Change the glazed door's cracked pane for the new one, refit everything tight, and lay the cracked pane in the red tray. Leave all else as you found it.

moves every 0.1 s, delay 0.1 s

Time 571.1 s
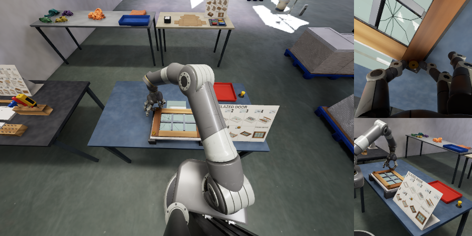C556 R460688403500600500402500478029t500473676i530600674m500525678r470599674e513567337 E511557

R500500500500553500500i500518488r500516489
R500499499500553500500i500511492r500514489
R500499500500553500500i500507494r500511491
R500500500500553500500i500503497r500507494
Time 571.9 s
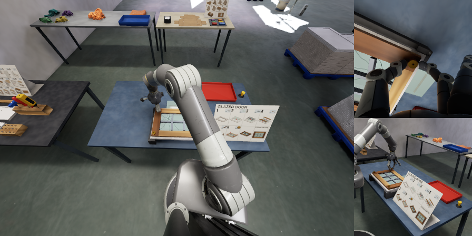C556 R460688403500600500488500599030t500472676i530625657m500526678r470624657e500565330 E511557

R500500499500552500500
R501500499500553500500
R501500500500553500500
R500500500500553500500e481504490
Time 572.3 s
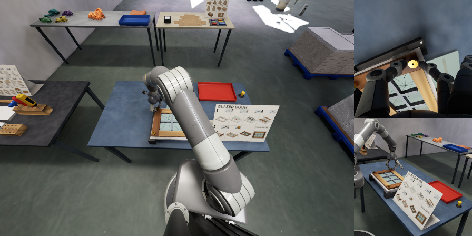C556 R460688403500600500565500576030t500472676i530623658m500526678r470624657e494566327 E511557

R500500500500553500500t500505500m500494500
R500500500500552500500
R500500500500547500500t500505500m500494500
R500500500500528500500t500501500m500498500
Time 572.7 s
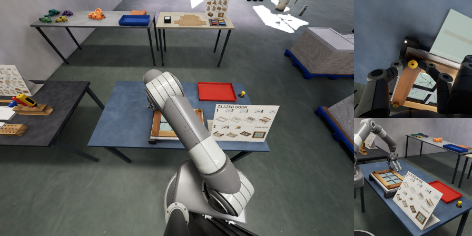C556 R460688403499600500600501505024t500475676i530623658m500522679r470624657e486568322 E511557

Rt500506498i500499500m500489496r500498502
Rt500512495i500496503m500480491r500495504
Rt500516494i500493506m500475489r500493506
R500499500500494500500i500493505m500477490r500492506
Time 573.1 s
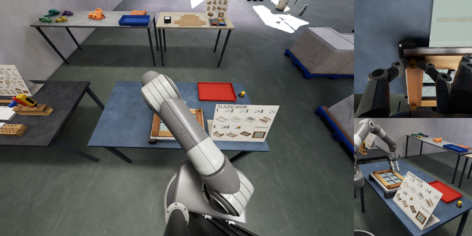C556 R460689403499600500599501489019t500477675i530617663m500519678r470621659e485568322 E511557

R500499500500475500500t500516494i500495504m500476490r500492506
R500499500500455500500i500495503r500492506
R500498500500447500500i500494504r500492505
R500498500500447500500r500492505
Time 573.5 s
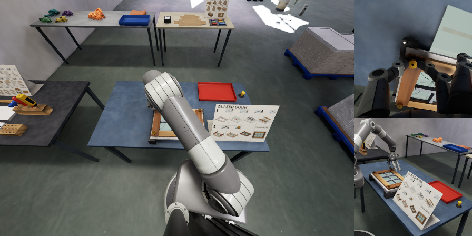C556 R460689403500600500593500536018t500477675i530610669m500519678r470612666e490567325 E511557

R500498500500447501500i500494504r500492505
R501498499500447501500r500492504
R501498499500447500500r500492504
R500498499500447500500i500499500r500493504
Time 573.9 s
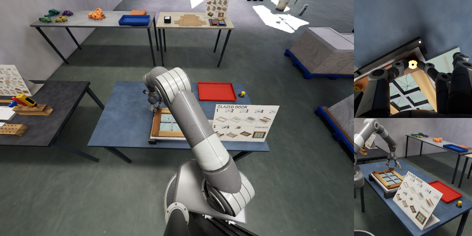C556 R460688402500600500536500593018t500478675i530604673m500519678r470602672e497565329 E511557

R501498499500447501500
R501498500500447501500r500496503
R501498500500447500500i500497501
R501498499500447500500i500496502
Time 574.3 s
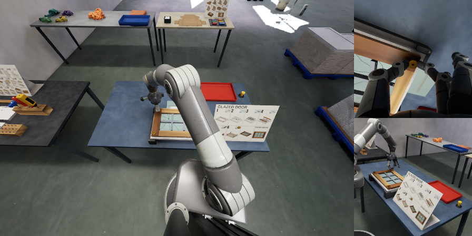C556 R460688403499600500455500589018t500478675i530603673m500520678r470596676e504565332 E511557

R501498499500447500500i500495502
R501500500500447500500i500495502
R500501500500447500500
R500500500500447500500i500497501
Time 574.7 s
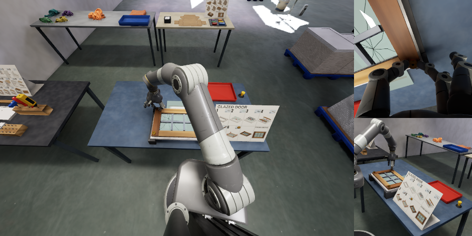C556 R460688403499600500404499527018t500478675i530597675m500519678r470595677e511566336 E511557

R501499499500448500500
R501499500500449500500
R500499500500450500500
R500499500500450500500
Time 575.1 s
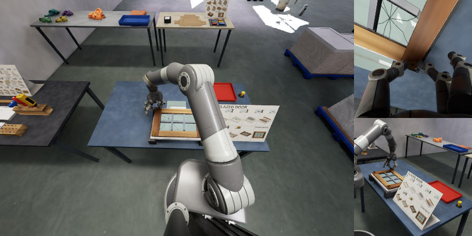C556 R460688403500600500414499448018t500478675i530595676m500519678r470595677e516568339 E511557

R500499500500449500500
R500498500500451500500
R500498500500468500500
R500500500500488500500
